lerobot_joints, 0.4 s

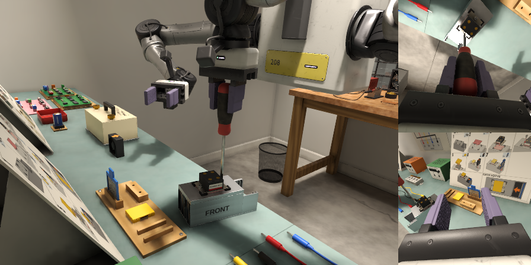R joints 86 56 -122 135 -42 -53 116, 462 -138 199, 82 57 -5, 57 -82 0, 52. L joints 119 31 -120 113 109 -68 89, 461 119 240, 0 0 -100, 28 -96 0, 29. Torso joints 367. Camera 826 508 368, -58 -74 -34, -80 60 3
{"right_j1.pos": 86.4, "right_j2.pos": 56.0, "right_j3.pos": -121.8, "right_j4.pos": 135.5, "right_j5.pos": -41.5, "right_j6.pos": -52.6, "right_j7.pos": 115.9, "right_grip.pos": 55, "left_j1.pos": 119.0, "left_j2.pos": 30.7, "left_j3.pos": -120.1, "left_j4.pos": 113.4, "left_j5.pos": 108.7, "left_j6.pos": -68.2, "left_j7.pos": 88.5, "left_grip.pos": 31, "t1.pos": 367.1}

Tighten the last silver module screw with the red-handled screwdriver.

{"right_j1.pos": 86.4, "right_j2.pos": 56.0, "right_j3.pos": -121.8, "right_j4.pos": 135.5, "right_j5.pos": -41.6, "right_j6.pos": -52.5, "right_j7.pos": 115.9, "right_grip.pos": 55, "left_j1.pos": 122.9, "left_j2.pos": 28.4, "left_j3.pos": -125.1, "left_j4.pos": 113.3, "left_j5.pos": 111.8, "left_j6.pos": -64.1, "left_j7.pos": 133.5, "left_grip.pos": 0, "t1.pos": 367.4}
